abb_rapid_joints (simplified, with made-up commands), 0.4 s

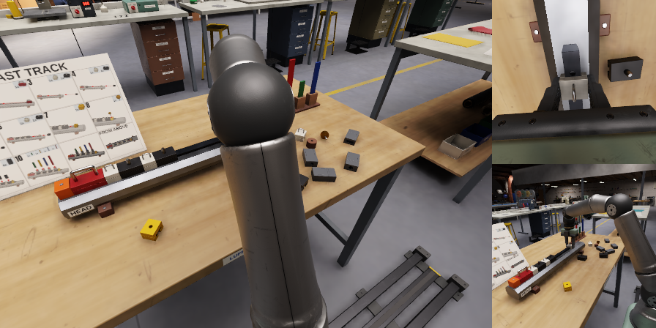R joints 2 23 -21 82 8 76 65, 554 -157 926, 1 0 -100, -100 -2 -1, 37. Torso joints 311. Base. Head -30 41. Camera 6 108 1331, 66 -37 -66, -49 -87 0
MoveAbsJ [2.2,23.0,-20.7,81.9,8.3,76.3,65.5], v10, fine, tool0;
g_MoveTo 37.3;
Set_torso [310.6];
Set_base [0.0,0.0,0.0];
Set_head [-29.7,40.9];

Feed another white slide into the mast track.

MoveAbsJ [-7.6,19.4,-18.3,86.7,6.4,75.0,77.3], v300, fine, tool0;
g_MoveTo 27.4;
